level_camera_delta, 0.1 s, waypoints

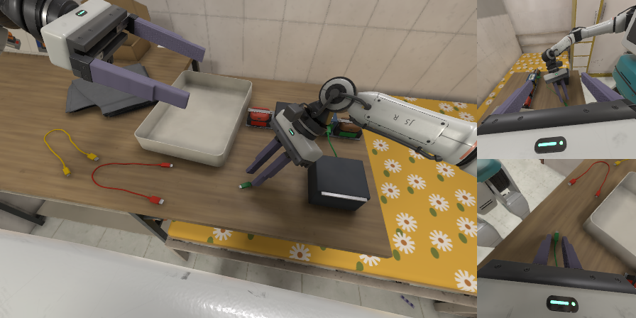R 41 450 269, -58 79 -21, -33 1 94, 28. L -79 188 306, 92 37 -7, -6 -5 -100, 128. Base. Head 11 54. Camera 491, 0 81 58, 100 0 0

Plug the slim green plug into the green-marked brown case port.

R487521495499500500500 L500500500 B500500500 E498499
